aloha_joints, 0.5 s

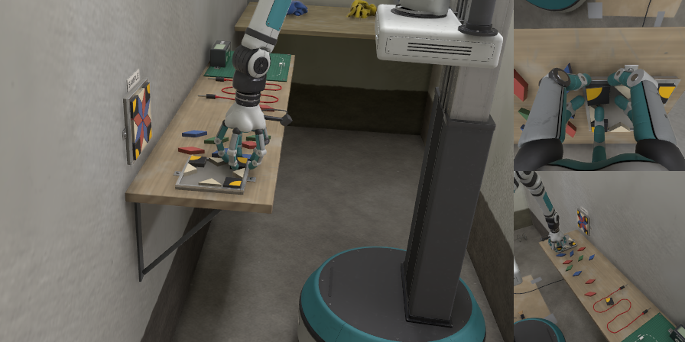R joints -39 54 102 -6 21 6, 468 324 31, 6 0 -100, 77 63 5, 54, tips 0 -34 147, 33 -11 147, 21 28 147, -21 29 147, -33 -10 147. Torso joints 797. Base. Camera 238 1623 645, 13 -89 -44, -99 -16 4
[-0.688, 0.946, 1.786, -0.110, 0.358, 0.106, 0.34, 0.000, -0.034, 0.147, 0.033, -0.011, 0.147, 0.021, 0.028, 0.147, -0.021, 0.029, 0.147, -0.033, -0.010, 0.147, 0.797, 0.000, 0.000, 0.000]

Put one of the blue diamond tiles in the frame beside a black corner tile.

[-0.698, 0.950, 1.775, -0.110, 0.364, 0.116, 0.34, 0.000, -0.034, 0.147, 0.032, -0.011, 0.147, 0.021, 0.028, 0.147, -0.021, 0.029, 0.147, -0.034, -0.010, 0.147, 0.797, 0.000, 0.000, 0.000]
